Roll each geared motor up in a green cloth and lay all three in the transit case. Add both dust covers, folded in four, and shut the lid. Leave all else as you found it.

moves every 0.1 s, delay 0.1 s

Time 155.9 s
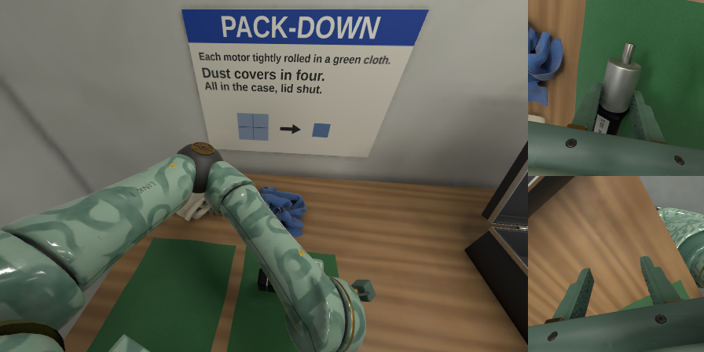C542 R597588257500600500453499412058e633541195 L519616294505588548490548413035e470557322 E522542

E479554
hold
hold
hold
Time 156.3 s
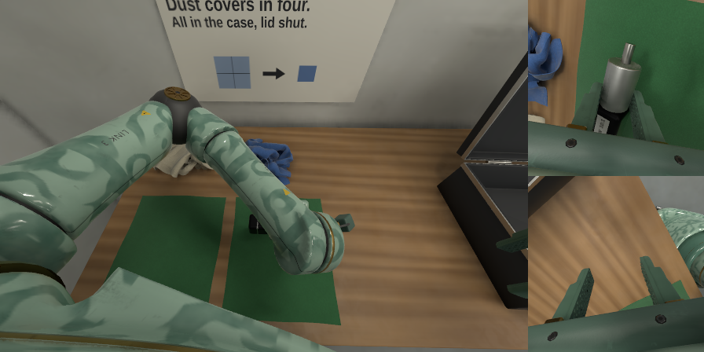C554 R595584267500600499460499408058e635537208 L514612298501588548497548412035e462553321 E518554

hold
hold
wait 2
L501503492495500501500
L502509484489499501500
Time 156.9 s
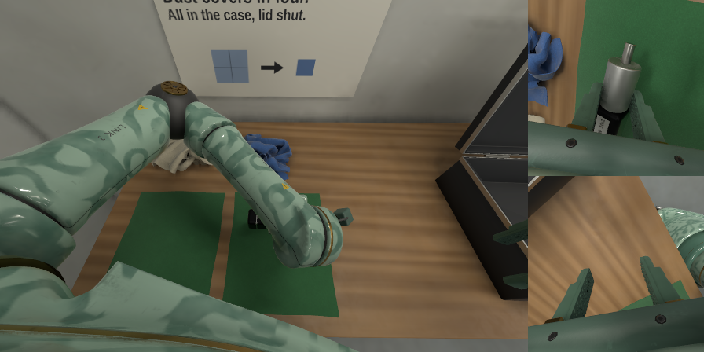C554 R595583268500600499461499408058e635537209 L514612298501588547498547412035e462553321 E517554

L502512481487499500500
L501512482487499500500
L501511483487499500500
L502509483488499500500
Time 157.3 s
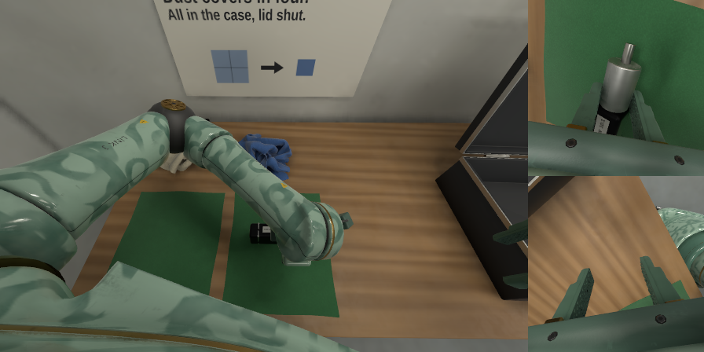C554 R594583268500600499461499408058e635537208 L515618291500596529499529404035e459561320 E517554

L501505489492499500500
hold
hold
hold
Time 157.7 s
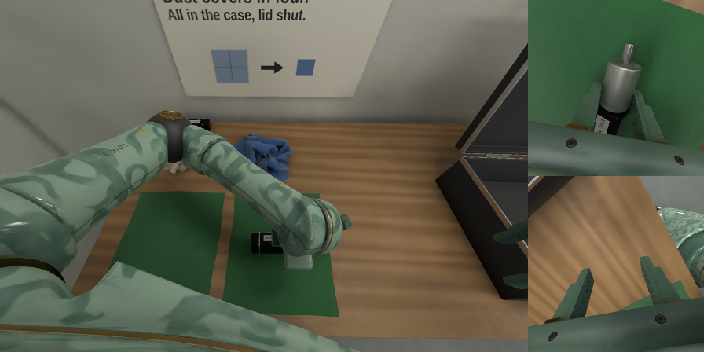C554 R595583268500600499461499408058e635537208 L515621287500598520500520402035e457565319 E517554

hold
hold
L499498499
L499498499500500501500
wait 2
L499499500
L499501500
L500502499
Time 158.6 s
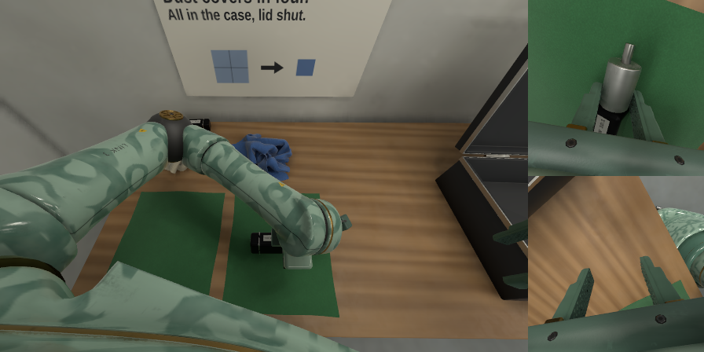C554 R594583268500600499461499408058e635537209 L515621287500598520500520402035e457565319 E517554

L500501499
L500501499
L499501500
L499502500
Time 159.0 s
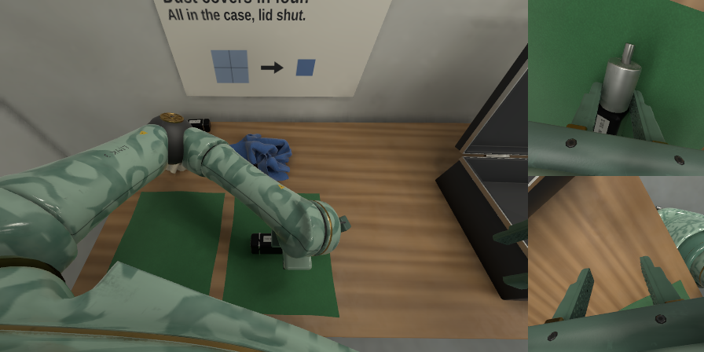C554 R594583268500600499461499408058e635537209 L515622287500598520500520402035e457567318 E517554

L500502500
L500497499
hold
hold
